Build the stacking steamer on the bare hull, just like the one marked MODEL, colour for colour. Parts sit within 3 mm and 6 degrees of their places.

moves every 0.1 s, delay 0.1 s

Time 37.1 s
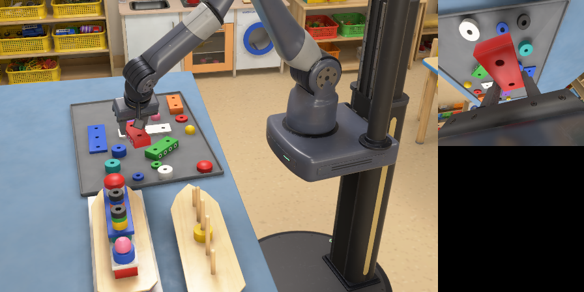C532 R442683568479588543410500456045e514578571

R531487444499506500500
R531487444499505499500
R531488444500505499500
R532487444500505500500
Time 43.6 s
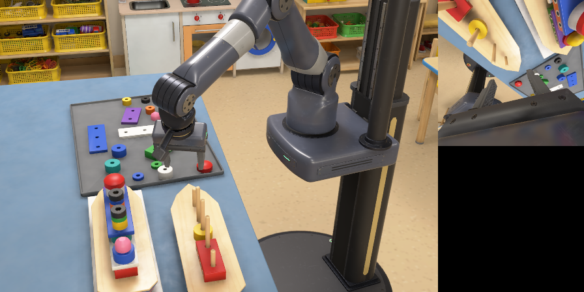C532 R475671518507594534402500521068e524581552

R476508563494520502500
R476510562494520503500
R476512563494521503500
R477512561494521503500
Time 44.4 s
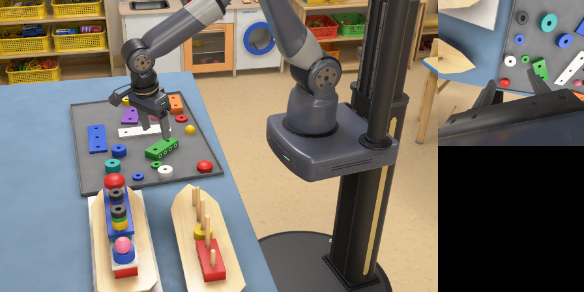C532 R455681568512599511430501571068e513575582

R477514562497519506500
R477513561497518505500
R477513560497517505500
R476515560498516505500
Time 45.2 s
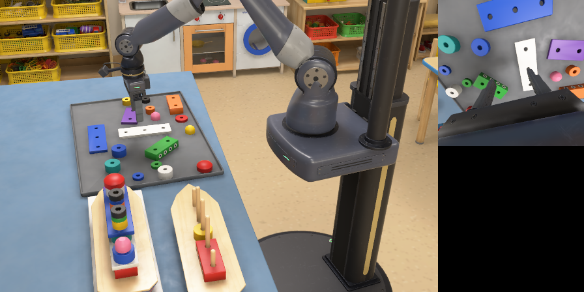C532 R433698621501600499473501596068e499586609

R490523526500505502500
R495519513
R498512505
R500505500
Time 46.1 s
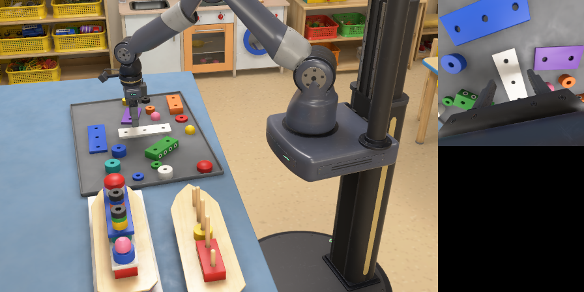C532 R431705626500600499476501597068e494593613

R501519499
R501520499
R501517500
R501511500
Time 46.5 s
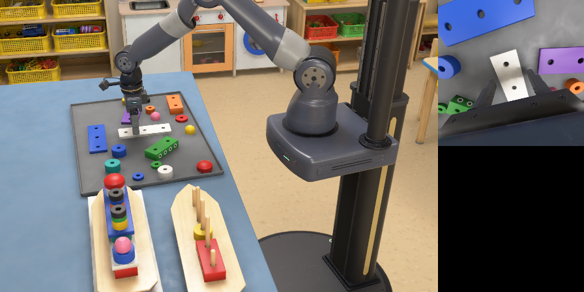C532 R431714626500600500476500597068e491597613

hold
R501501500
hold
hold
R500499500500500500474
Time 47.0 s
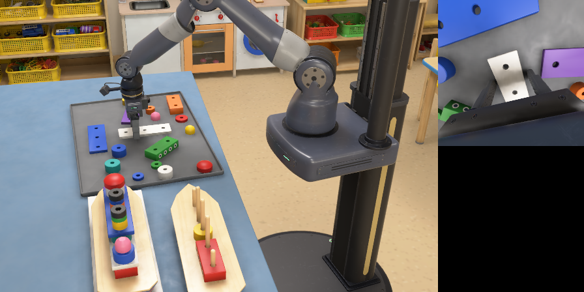C532 R431716626500600500476500597068e490598613

hold
R501499500
hold
hold
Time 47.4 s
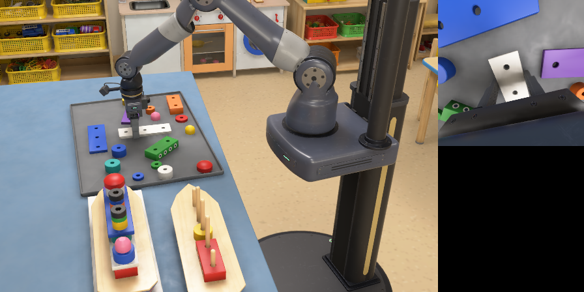C532 R431716626500600500476500597053e490598613

hold
R501498500
R501490500
R501480499
R505472493500503500500
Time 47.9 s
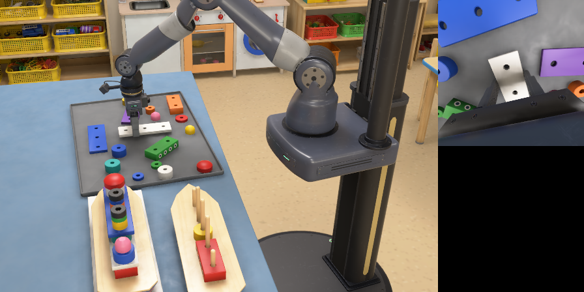C532 R431712626500600500476500597053e492595613

R509467484500506500500
R515466472500509500500
R520469462499511500500
R524473453499514500500
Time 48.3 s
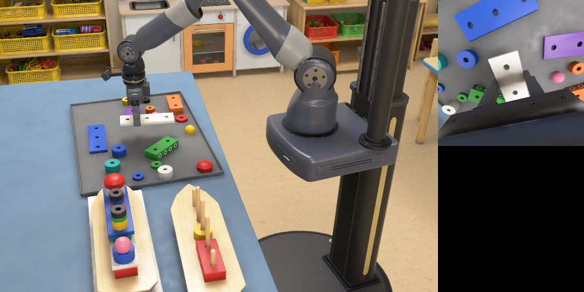C532 R438697612499600500491500600053e501584606

R527475447500517500500
R529478444500519499500
R529482444499520499500
R529484444499521500500
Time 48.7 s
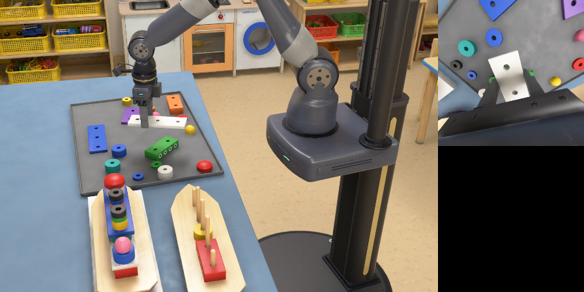C532 R450688588500600501521500598053e512574595

R530485443499522500500
R530486443499523500500
R529486443499524500500
R529485441499524500500
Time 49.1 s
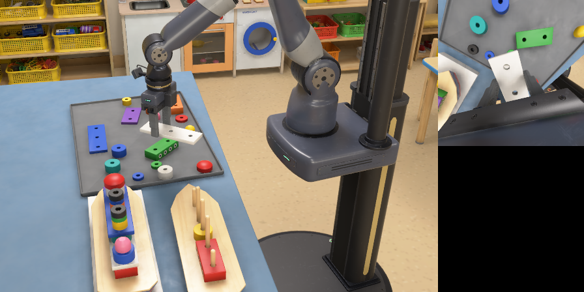C532 R462682566499600501549500587053e524568585

R529486443499524499500
R529486442499524499500
R529486442499523500500
R529485443499522500500
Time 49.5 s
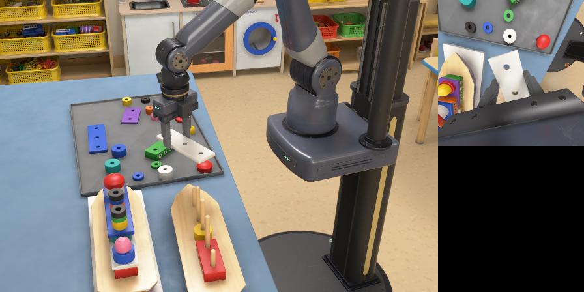C532 R476676538499600501579500561053e532566577

R529485443499521500500
R529486442499520500500
R529488441499519499500
R528491443499517499500
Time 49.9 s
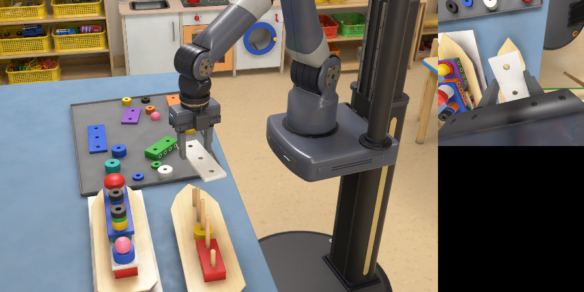C532 R489670513500600501594500535053e537567568

R527494445499514500500
R524501454499511500500
R518508465499508500500
R511512478
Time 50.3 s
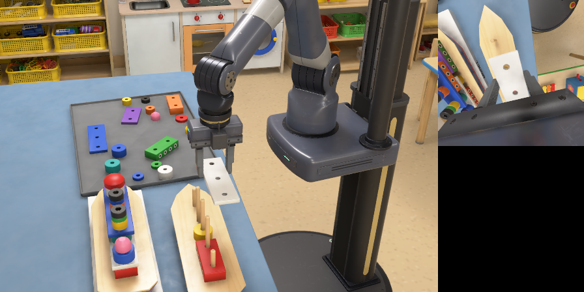C532 R498671496499600501598500522053e538571558

R505512490
R502508498
hold
hold
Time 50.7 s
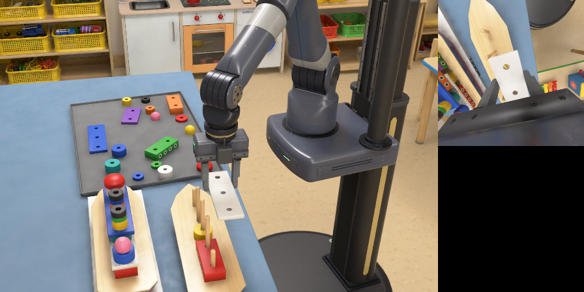C532 R499675493499600500598500521053e538573555

hold
hold
hold
R499499503
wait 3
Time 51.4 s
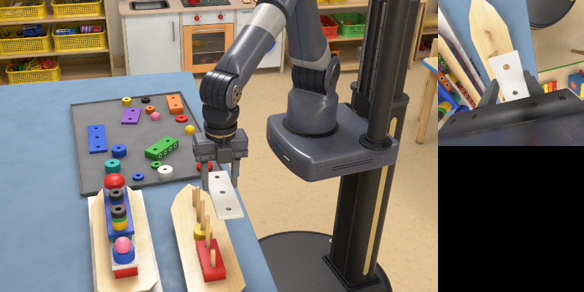C532 R499675493500600500598500521053e538573555

R498500499
R495500494
R492500489500500499500
R489501485
R488501483500500499500
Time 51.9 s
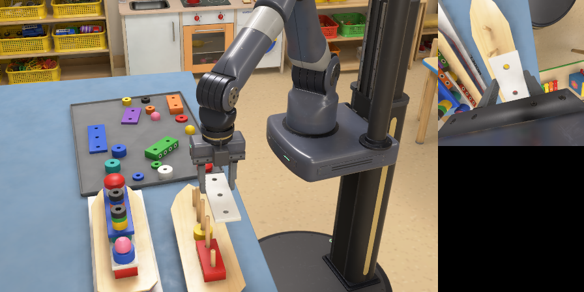C532 R496675489500600501598500521053e535576551

R488501483
R490502487
R493502491
R497503495
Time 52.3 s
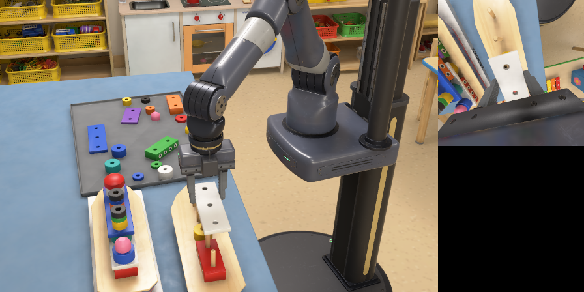C532 R492676482501600501598499521053e532581546

R499505499
R500506501
R500506501
R501508501
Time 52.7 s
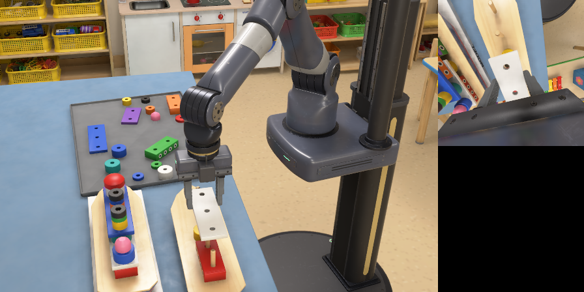C532 R491679481501600501598499521053e531583545

R501511501
R500515502
R500519501
R500519502
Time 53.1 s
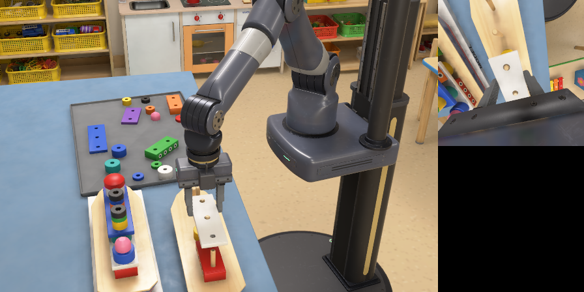C532 R491685481501600500598499521053e530585543

R501513501
R501509501
R501510501500500499500
R500513501
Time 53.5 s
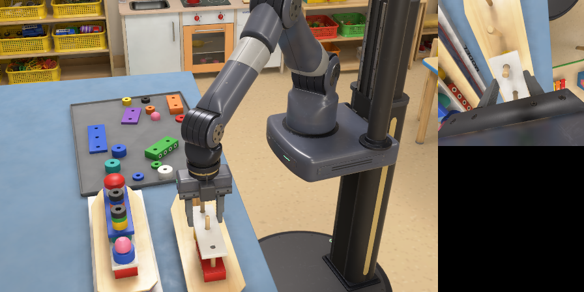C532 R491692481502600501598498521053e528587541

R500517501
R500518501
R500514501
R501507501
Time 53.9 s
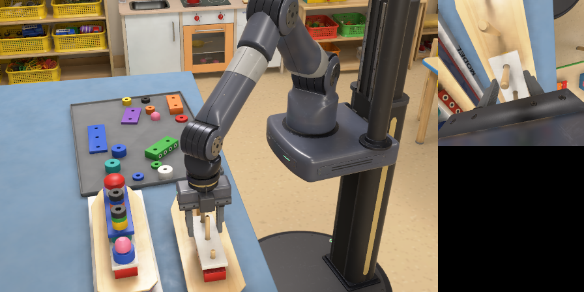C532 R491699481502600501598498521053e527591539

hold
hold
R501501501500500500510
R501501501500500500508
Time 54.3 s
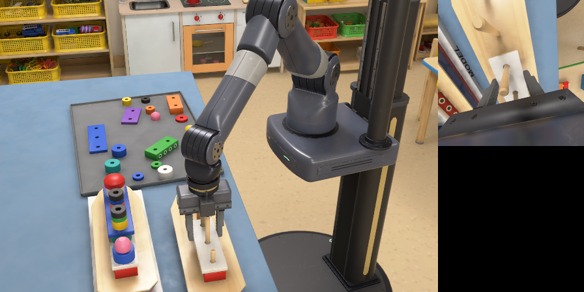C532 R491700481501600501598498521054e527591539

hold
R500498501
R500494502
R500485502499500501500
